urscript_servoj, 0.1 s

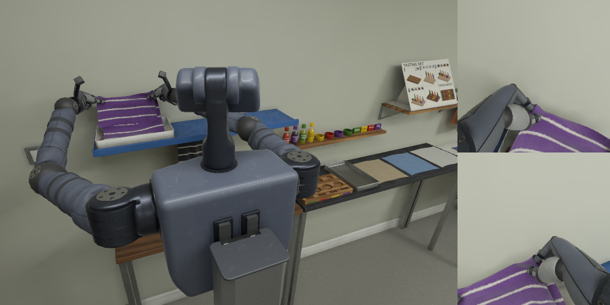R joints 89 6 -68 55 25 -40 113, 819 51 1477, 57 72 -39, 82 -51 25, 0, tips 14 41 125, 16 53 126, 6 45 62, -10 43 56, -22 42 51. L joints 81 34 -49 55 71 -34 55, 828 258 1477, 54 -74 -40, -84 -49 -24, 0, tips 15 -40 125, 16 -52 126, 7 -45 63, -10 -43 56, -22 -42 51. Torso joints 928. Base. Camera -455 174 1816, 83 -32 -45, -37 -93 -1
servoj([1.5514, 0.1129, -1.1900, 0.9546, 0.4443, -0.6937, 1.9667]) # right
rq_move(255) # right
set_thumb([0.014, 0.041, 0.125]) # right
set_index([0.016, 0.053, 0.126]) # right
set_middle([0.006, 0.045, 0.062]) # right
set_ring([-0.010, 0.043, 0.056]) # right
set_little([-0.022, 0.042, 0.051]) # right
servoj([1.4181, 0.6016, -0.8556, 0.9630, 1.2475, -0.5996, 0.9543]) # left
rq_move(255) # left
set_thumb([0.015, -0.040, 0.125]) # left
set_index([0.016, -0.052, 0.126]) # left
set_middle([0.007, -0.045, 0.063]) # left
set_ring([-0.010, -0.043, 0.056]) # left
set_little([-0.022, -0.042, 0.051]) # left
set_torso([0.928])
set_base([0.000, 0.000, 0.0000])

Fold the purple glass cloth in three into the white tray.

servoj([1.5549, 0.0807, -1.1950, 0.8792, 0.4630, -0.6684, 1.9359]) # right
rq_move(253) # right
set_thumb([0.016, 0.052, 0.121]) # right
set_index([0.018, 0.042, 0.122]) # right
set_ring([-0.011, 0.044, 0.055]) # right
set_little([-0.022, 0.042, 0.050]) # right
servoj([1.4253, 0.5637, -0.8504, 0.8867, 1.2810, -0.5894, 0.8820]) # left
set_thumb([0.015, -0.052, 0.122]) # left
set_index([0.018, -0.041, 0.122]) # left
set_ring([-0.010, -0.042, 0.056]) # left
set_base([0.000, 0.000, -0.0005])
